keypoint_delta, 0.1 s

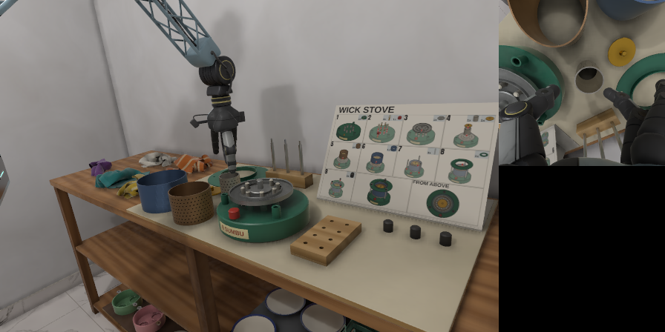R -95 272 991, 0 100 0, -19 0 98, 81, tips 0 -53 176, 30 124 157, 0 51 178, -30 125 157. Camera 419, -3 28 96, 99 12 0

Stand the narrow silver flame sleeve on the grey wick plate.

R491517517501499495498499504t500499500i500500500m500500500r500500500
